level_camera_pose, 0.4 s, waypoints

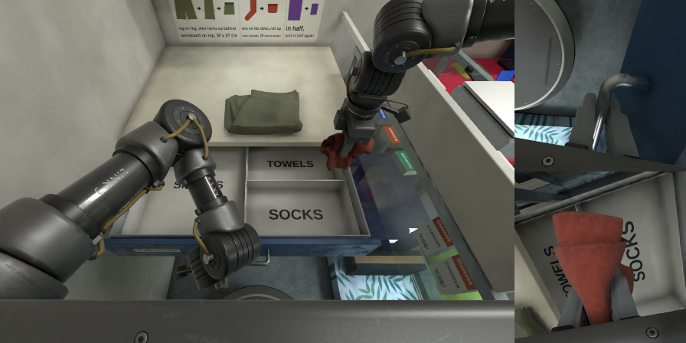R 228 433 382, 0 100 -2, -8 -2 -100, 18. L -93 651 142, -1 98 21, -1 -21 98, 12. Base. Head 0 54. Camera 696, 0 81 58, 100 0 0
R557608346500600498492498400018 L477663286499598521499479598012 B500500500 E500500

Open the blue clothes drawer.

R557608345500600498492499400013 L477662281500598519500481598000
